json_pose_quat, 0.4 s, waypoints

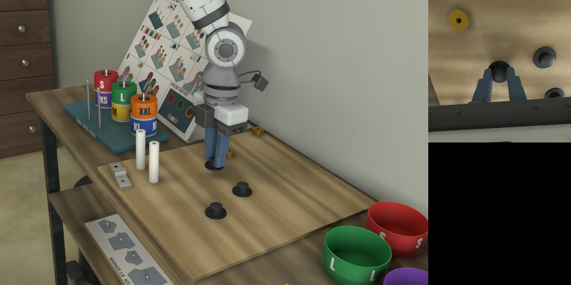R 522 -306 868, -1 0 -100, 8 -100 0, 21. Camera 41 -984 1319, 51 73 -45, 84 -54 7
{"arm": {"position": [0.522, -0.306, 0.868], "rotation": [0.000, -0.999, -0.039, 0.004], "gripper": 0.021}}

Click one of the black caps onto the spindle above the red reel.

{"arm": {"position": [0.495, -0.207, 0.970], "gripper": 0.012}}
